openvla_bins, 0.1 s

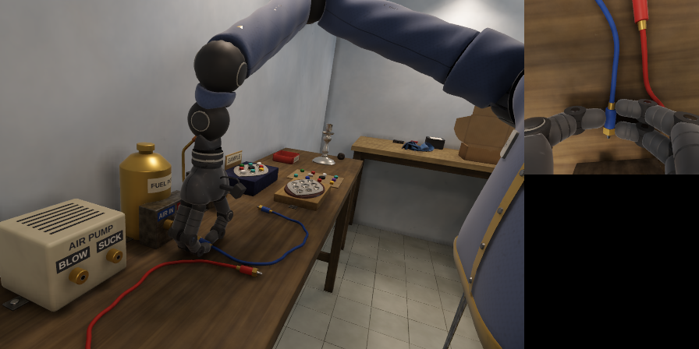R -121 150 649, -8 96 28, -52 20 -83, 10, tips 0 -18 158, 15 14 159, -15 15 159. Base. Camera 1136, 9 -96 -28

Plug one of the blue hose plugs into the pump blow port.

130 117 124 127 127 130 0 128 130 126 128 125 127 128 126 127 128 128 128
